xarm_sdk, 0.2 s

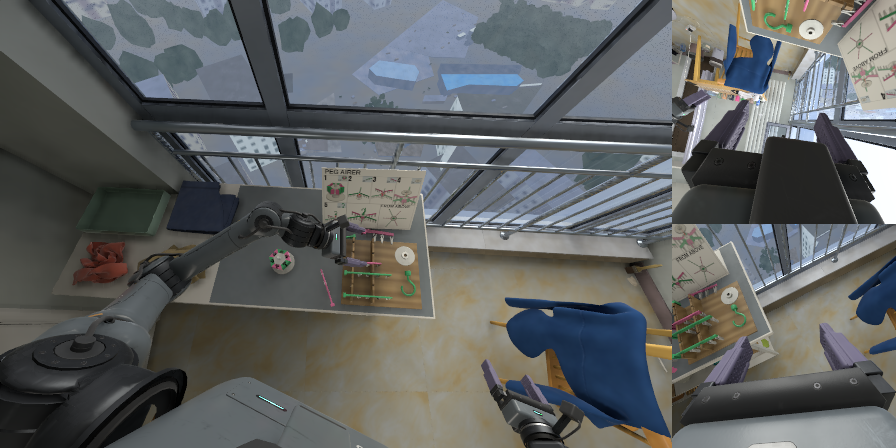R 257 -447 308, 68 4 -73, 3 -100 -3, 94. L 425 29 365, 29 -75 -60, 93 36 -1, 94. Base. Head 22 67. Camera 214 22 1007, 36 15 -92, 37 -93 0
right.set_servo_cartesian([257.2, -447.1, 307.7, -177.6, -42.6, 0.1])
right.set_gripper_position(850)
left.set_servo_cartesian([424.6, 28.7, 364.9, -178.8, 53.4, 112.3])
left.set_gripper_position(850)
base.move(0.0, 0.0, 0.0)
head.move(22.0, 67.1)

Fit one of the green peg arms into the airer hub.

left.set_servo_cartesian([434.2, 36.6, 348.4, -178.9, 50.9, 113.2])
left.set_gripper_position(488)
base.move(0.0, 0.2, 0.0)
